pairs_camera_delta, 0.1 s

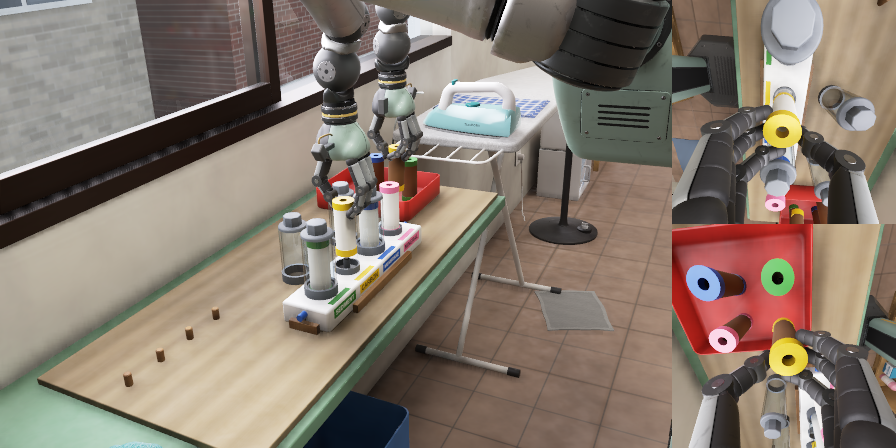R 128 -157 1481, 5 92 39, 87 15 -47, 26, tips 0 -19 143, 23 22 147, 0 25 147, -23 3 140. L 16 -35 1167, 7 93 37, -87 -13 48, 24, tips 0 19 144, 23 -21 147, 0 -22 147, -23 -3 141. Base. Camera 1424, -6 -92 -39

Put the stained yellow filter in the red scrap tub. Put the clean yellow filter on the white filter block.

R: position x=+1 y=+20 z=+9 rotation rx=+0.1 ry=+0.0 rz=+0.0 grip=-15 thumb thumb_x=+0 thumb_y=+27 thumb_z=-13 index index_x=+0 index_y=-24 index_z=-10 middle middle_x=+0 middle_y=-26 middle_z=-9 ring ring_x=+0 ring_y=+0 ring_z=-1 | L: position x=+0 y=+7 z=+4 rotation rx=-0.4 ry=+0.0 rz=-0.1 grip=-15 thumb thumb_x=+0 thumb_y=-24 thumb_z=-11 index index_x=+0 index_y=+24 index_z=-10 middle middle_x=+0 middle_y=+24 middle_z=-10 ring ring_x=+0 ring_y=+1 ring_z=+0 | base forward=+0 left=+0 turn_left=+0.0
